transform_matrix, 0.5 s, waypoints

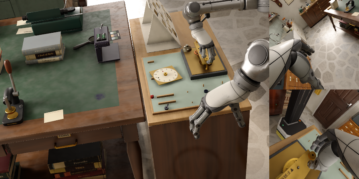R 478 -576 102, 1 0 -100, -31 95 0, 35, tips 14 25 134, 26 76 136, 7 77 135, -11 43 71. L 633 236 435, 0 0 -100, -100 0 0, 104, tips 9 10 133, 25 -112 135, 6 -113 135, -11 -113 131. Base. Camera 830 1004 1172, 1 -80 -60, -99 9 -13
right matrix: -0.952 -0.307 0.006 0.478 -0.307 0.952 0.002 -0.576 -0.006 0.000 -1.000 0.102; gripper: 0.035; thumb: 0.014 0.025 0.134; index: 0.026 0.076 0.136; middle: 0.007 0.077 0.135; ring: -0.011 0.043 0.071
left matrix: -0.001 -1.000 -0.002 0.633 -1.000 0.001 0.001 0.236 -0.001 0.002 -1.000 0.435; gripper: 0.104; thumb: 0.009 0.010 0.133; index: 0.025 -0.112 0.135; middle: 0.006 -0.113 0.135; ring: -0.011 -0.113 0.131
base: 0.000 0.000 0.000

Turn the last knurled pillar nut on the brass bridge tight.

right matrix: -0.952 -0.306 0.003 0.478 -0.306 0.952 0.001 -0.576 -0.003 0.000 -1.000 0.101; gripper: 0.025; thumb: 0.015 0.030 0.134; index: 0.026 0.070 0.136; middle: 0.007 0.071 0.135; ring: -0.011 0.044 0.070
left matrix: -0.001 -1.000 -0.003 0.633 -1.000 0.001 0.000 0.236 0.000 0.003 -1.000 0.435
